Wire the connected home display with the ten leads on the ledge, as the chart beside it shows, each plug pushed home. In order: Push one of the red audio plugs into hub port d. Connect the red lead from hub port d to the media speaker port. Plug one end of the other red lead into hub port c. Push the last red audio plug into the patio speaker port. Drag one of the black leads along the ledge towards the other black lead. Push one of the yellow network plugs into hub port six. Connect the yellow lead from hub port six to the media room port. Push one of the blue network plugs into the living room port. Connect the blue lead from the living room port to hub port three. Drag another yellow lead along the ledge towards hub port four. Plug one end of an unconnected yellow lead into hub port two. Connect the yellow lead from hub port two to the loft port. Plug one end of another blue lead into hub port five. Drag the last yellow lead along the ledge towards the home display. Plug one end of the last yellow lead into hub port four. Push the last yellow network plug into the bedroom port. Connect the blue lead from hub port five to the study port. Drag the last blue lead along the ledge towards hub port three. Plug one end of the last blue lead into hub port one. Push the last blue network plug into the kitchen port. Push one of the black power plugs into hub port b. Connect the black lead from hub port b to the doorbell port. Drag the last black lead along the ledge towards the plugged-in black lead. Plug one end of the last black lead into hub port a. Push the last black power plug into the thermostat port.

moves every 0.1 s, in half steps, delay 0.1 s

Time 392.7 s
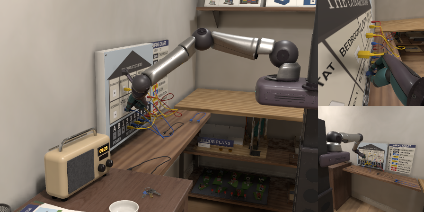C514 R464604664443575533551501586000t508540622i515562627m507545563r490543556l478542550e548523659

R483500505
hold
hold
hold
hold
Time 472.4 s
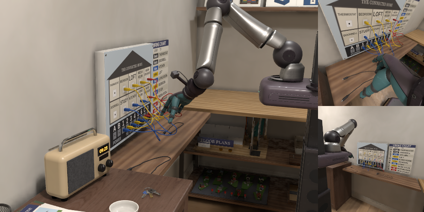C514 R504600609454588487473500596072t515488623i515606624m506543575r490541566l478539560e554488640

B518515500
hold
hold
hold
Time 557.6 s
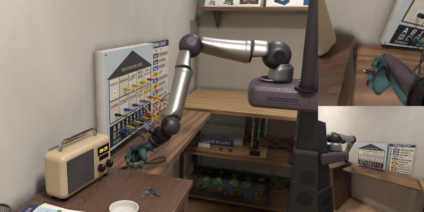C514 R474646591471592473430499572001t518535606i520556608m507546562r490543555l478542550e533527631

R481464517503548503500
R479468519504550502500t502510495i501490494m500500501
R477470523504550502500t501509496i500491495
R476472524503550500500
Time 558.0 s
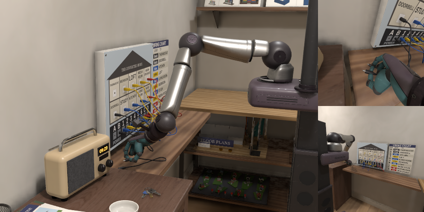C514 R469640595463592486456496590001t517535606i519556608m507546563r490543555l478542550e533527627

R476474527503550500500
R474474531504550502500
R475476535504550502500
R476476540504550502500
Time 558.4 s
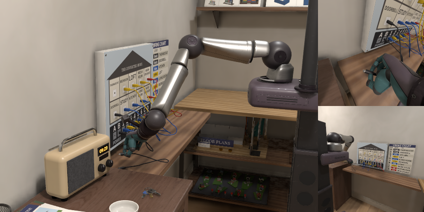C514 R465636600461592497481495598001t517535606i519556608m507546563r490543555l478542550e533529623

R477480550504550502500
R479480561506550500500
R487482576504550499500
R499486595506548498500
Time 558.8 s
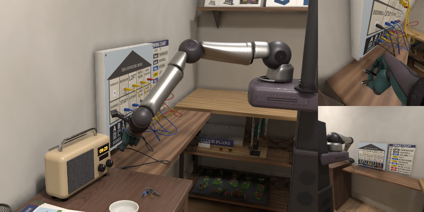C514 R462633609462592511510492599001t517535606i519556608m507546563r490543555l478542550e533534622

R511490611507544496500
R523496613507534496500
R524500605507524496500
R510502590506516498500
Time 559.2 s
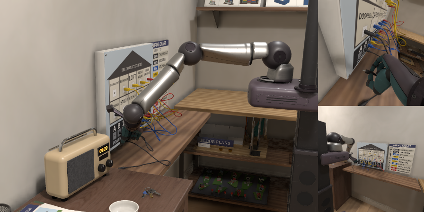C514 R465633630468592523532488594001t517535606i519556608m507546563r490543555l478542550e533535629

R492502569503510497500
R477502547
R474500528501502499500
hold
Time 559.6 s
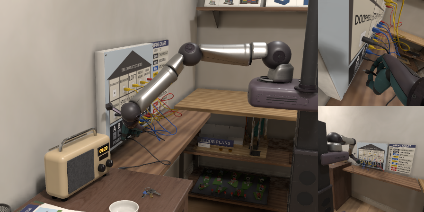C514 R462633637470592525535486593001t517535606i519556608m507546563r490543555l478542550e533538631

R494498505t501511495i502490494
Rt501510495i502490495
hold
hold
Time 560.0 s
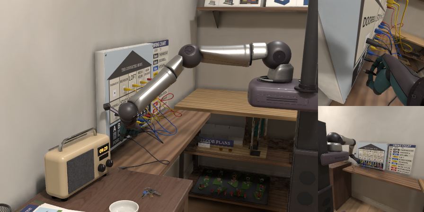C514 R461633638470592525535486593001t517535606i519556608m507546563r490543555l478542550e533539631

hold
hold
hold
hold
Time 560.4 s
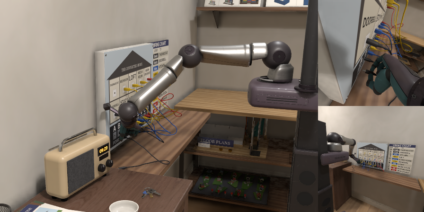C514 R461633638470592525535486593001t517535606i519556608m507546563r490543555l478542550e533539631

hold
hold
hold
hold
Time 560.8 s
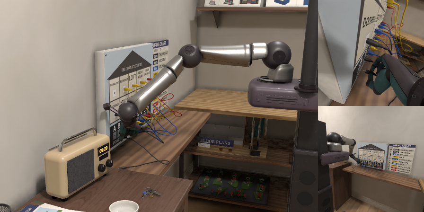C514 R461633638470592525535486593001t517535606i519556608m507546563r490543555l478542550e533539631

hold
R500498503501502504500
R496500504501506510500
R493500507503508513500
R493500507503508513500
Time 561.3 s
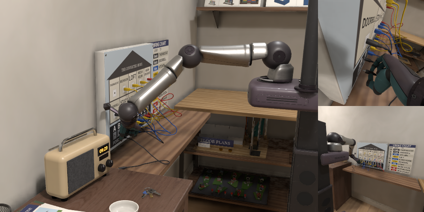C514 R460633638468591527537486592001t517535606i519556608m507546563r490543555l478542550e533540630

R493500507504506510500
R493498504
R493498504
R493496504
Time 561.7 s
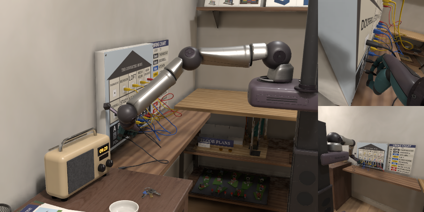C514 R458633639464588530541486590001t517535606i519556608m507546563r490543555l478542550e533542629

R493494504
R493492504
Rt502512494i502488493
R496494504t503514493i503486492
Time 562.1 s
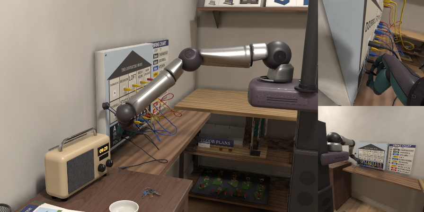C514 R457633640464588530541486590001t516535606i519556608m507546563r490543555l478542550e533542628

R497494503t503516491i502484490
Rt504518490i501482488
Rt505520488i504481486
hold
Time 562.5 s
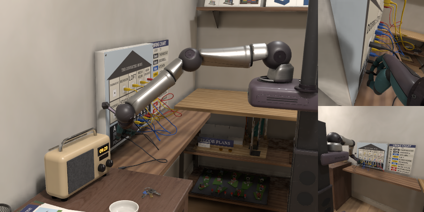C514 R457633640464588530541486590000t516535606i519556608m507546563r490543555l478542550e533542628

Rt505520487
hold
R497496505501500501500
R494496505503500503500
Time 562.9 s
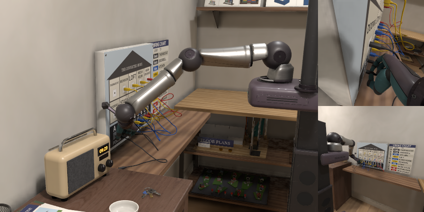C514 R457633639464588529541486590000t516536606i519556608m507546563r490543555l478542550e533542628

R490494506504498504500
R487494506502498506500
R485494508502498506500
R485492508504500507500
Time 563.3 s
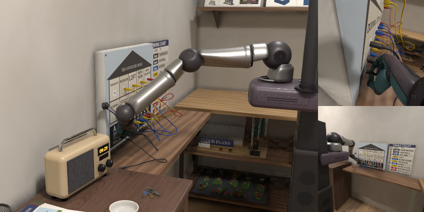C514 R456633640462587531540486590000t515536606i518556608m507546563r490543555l478542550e533543627

R483492507504500507500
R481492509504498507500
R481492509
hold
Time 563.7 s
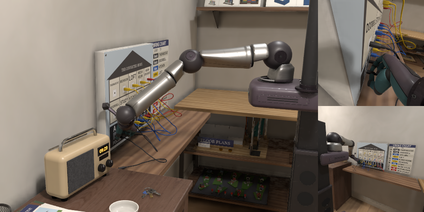C514 R455633640459585532540485590000t514536605i518557608m507546563r490543555l478542550e533544626

hold
hold
hold
R491488508
R498486507
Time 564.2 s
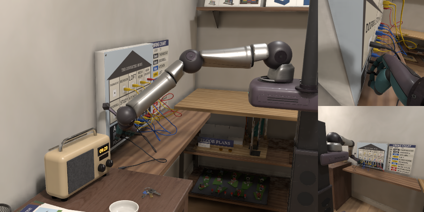C514 R455632640458585532540485590000t513537605i518557608m507546563r490543555l478542550e533544626

R501486507
hold
R500492506
R497492505
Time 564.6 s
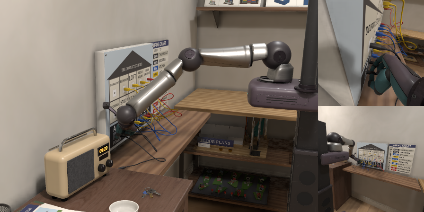C514 R455632640458585532540485591000t514536605i518556608m507546563r490543555l478542550e533542627

R493492507
R491492508
R488492508
R488492508
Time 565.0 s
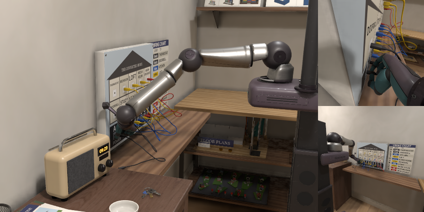C514 R455632640459585532540485591000t513536605i518556608m507546563r490543555l478542550e533543627

hold
hold
hold
hold
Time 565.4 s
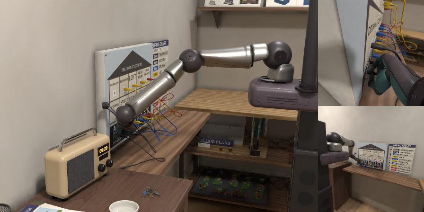C514 R454632640459585532540485590000t513536605i518556608m507546563r490543555l478542550e533543627

R498492507
R504494504t505515492i503484490
Rt502505497i501494497
R504494504t500499500i500501500
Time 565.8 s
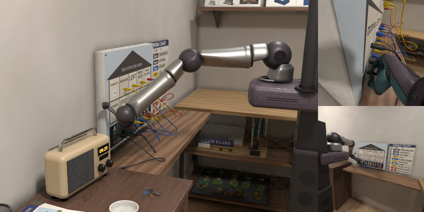C514 R455632641458585532540485590000t514536606i519556609m507546563r490543555l478542550e533542627

Rt500497500i499503500
Rt500495501i500505499
Rt502492501i499508499m500499505r500498504l500498503
Rt504493502i499506500m500499506l501497504
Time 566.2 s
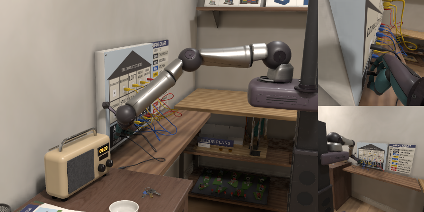C514 R455632641458585532540485590008t514530606i518562608m507545564r490543556l478542551e533542627

Rt504498500m500500506r500498507l500498504
Rt502502500m500500506
Rt501503499i500499500m500499505r500500502l500501504
Rm499499504r500500502
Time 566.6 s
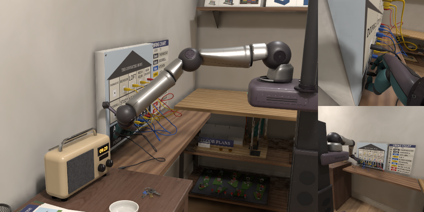C514 R455632641458585532540485590010t517529607i517565608m507544573r490541563l478540556e533542627

Rr500500502
Rm500500501
Rr500500502l500499501
hold
R509494498r500499501l501499501
R516490491499498499500
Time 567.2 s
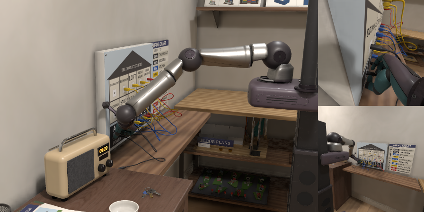C514 R455631641458585532540485590009t517530606i517564608m507544574r490541566l478539559e533542627

R527482482497496497500t500498500i500502499
R533474471495492497500
R534470454493484495500
R527468434492474494500
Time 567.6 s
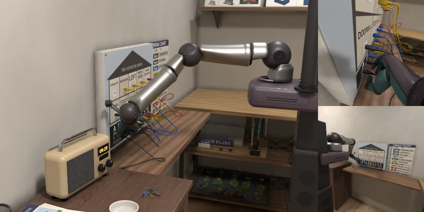C514 R459628636458586529536487592012t517528606i518566607m507544574r490540566l479539559e533534630

R516476419491466492500
R505488412491458492500
R498502419492454494500
R496514429492452494500
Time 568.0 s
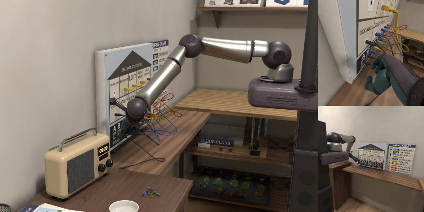C514 R460626622457589515514490599012t517528606i517566607m507544574r490540566l479539559e533527629

R499520442493450495500
R504526453493450495500
R508528464493450495500e502496523
R510530472493450495500
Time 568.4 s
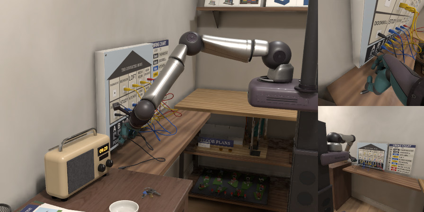C514 R460630612458591499485494599012t517528606i517566607m507544574r490540566l479539559e534525630

R512532481495450494500
R515536490496450496500
R517536495496452496500
R520536501497456497500
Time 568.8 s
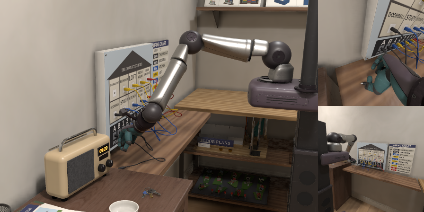C514 R462636609463592485457497590012t517528606i517566607m507544574r490540566l479539559e534525635

R520532504497462497500
R518528508497468497500
R516524509499474499500
R514518509497480500500
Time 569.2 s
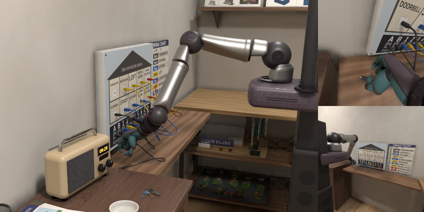C514 R465642609469592477439499579012t517528606i517566607m506544574r490540566l479539559e535525640

R511512509497486500500
R507506505
hold
hold
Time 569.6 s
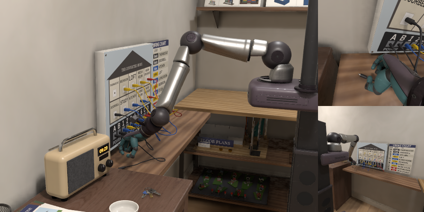C514 R466644610470592474435500576012t517528606i517566607m506544574r490540566l479539559e535526642

hold
hold
R496510496501500501500
R491524492
R488544489
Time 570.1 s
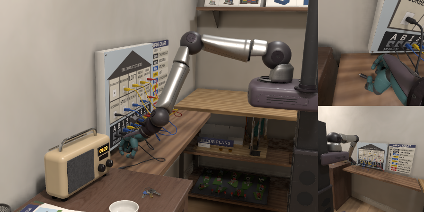C514 R465645609470592475435500576012t517528606i517566607m506544574r490540566l479539559e535527641

R488554489
R493550493
R497540497
R500528500
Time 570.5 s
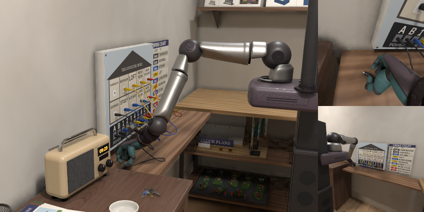C514 R463654608470592475435499576012t517528606i517566607m506544574r490540566l479539559e534535638

R501520499
R501512499
R503508500
hold
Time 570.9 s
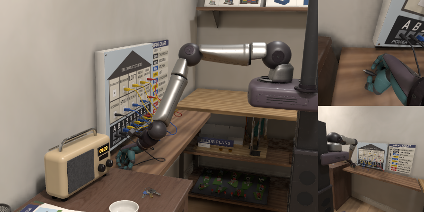C514 R463657607470592475435499576012t517528606i517566607m506544574r490540566l479539559e534538637

hold
R501498501
hold
hold
R501500501
hold
R503502500
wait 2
R501500501t500504501i501496501
hold
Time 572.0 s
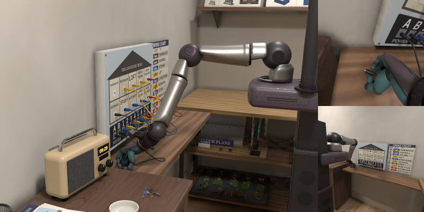C514 R463657607470592475435500576012t518528606i518566607m506544574r490540566l479539559e534539637

Ri500495500
Rt499503500i500495500
Ri500495500
Rt499498500i500495500
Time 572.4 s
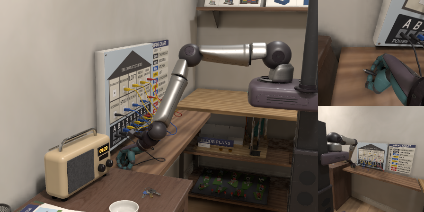C514 R463657607470592475435500576005t518532606i518560608m507544574r490540566l479539559e534539637

Rt500496500i501495500
Ri501495500
Ri501495500
R504502499t500501500i500500499
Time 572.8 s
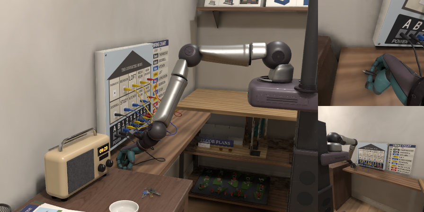C514 R462657608470592475435499576005t518529606i519555608m507544574r490540566l479539559e534539637

Rt500504499i500499498m500500499r500500499
Rt500506498i500497497m500500497r500500497l500500497
Rt500505498i501495497
Rt500505499i501494498m500500497r500500497l501500497
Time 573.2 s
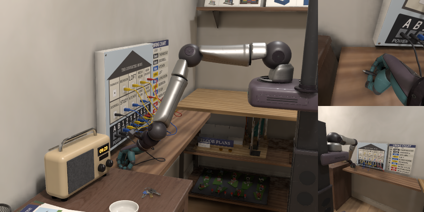C514 R463657607470592475435499576001t518533605i519555607m507544572r490540563l479539557e534539637

Rm500500497r500500497l501501498
Rm500500497l501501498
Rt499503498m500500497r500500497l500500498
Rm500500497l500500498
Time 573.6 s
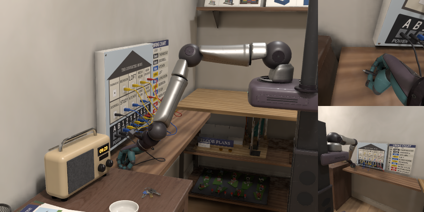C514 R463657607470592475435499576001t519534606i519555608m507544568r490540561l479540555e534539637

Rm500500497r500501497l500500498
hold
R501498501t500505497i502491496m500501497l500501499
R501492501t500512493i503486491m500501499r500502499
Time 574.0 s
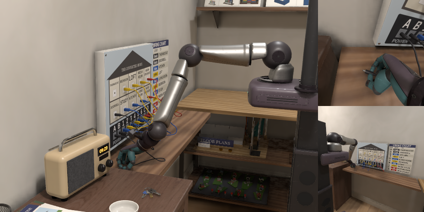C514 R463657607470592475435499576001t518534606i519555608m507544565r490541558l479540552e534539637

R501486501500502500500t501517489i504481486
R500472500500504500500t501516490i503482487m500500499l500501499
R501460499500508500500t501511493i503486491m500500498r499501498
R497446497500514500500t500506496i502490494l500501498
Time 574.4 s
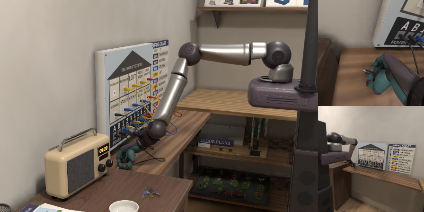C514 R462654607470592476437500577001t518534606i519555608m507545563r490542557l478542551e534536637

R496434496500522500500l500500499
R495428494500530500500
R493422493500536500500
R492418494500540500500
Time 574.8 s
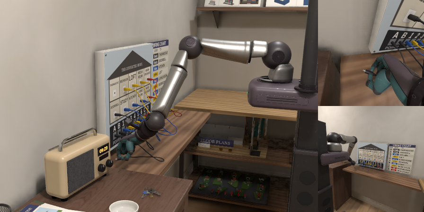C514 R461643607466592481449499586001t518534606i519555608m507545562r490543555l478542550e534528635

R493414495500542500500t500508495i502488493
R494408500500546500500t500510494i503486492
R497404505500546500500t501512493i503484490
R499398511500546500500t501514491i503483488
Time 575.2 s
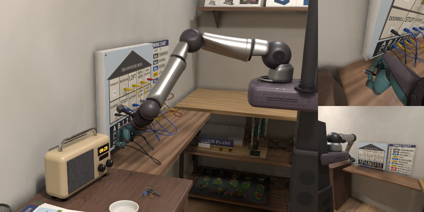C514 R459626607462592491476500597001t518534606i519555608m507545562r490543555l478542550e534521632

R502392517500546500500t501516489i504482486
R504382529500546500500t501517489i504481486
R509378537500546500500
R513378550500542500500
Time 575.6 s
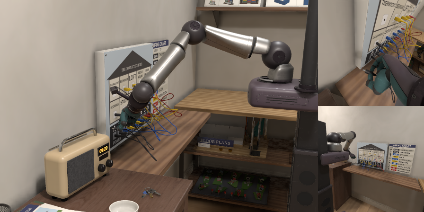C514 R460609611460592500499500600000t518534606i519555608m507545562r490543555l478542550e537512632

R518382559500538500500
R523392574500534500500
R529404587500532500500
R531428592500530497500
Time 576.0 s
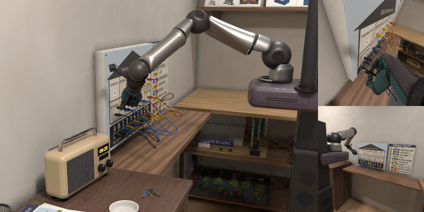C514 R464589624461592509522500598000t518534606i519555608m507545562r490543555l478542550e541501637

R527450591500528497500e521474545
R507474580500524497500t501515490i504482487e508498533
R488488564501518499500t500511493i503486490r500501500e499514520
R475496547t499506496i502490494m500501499
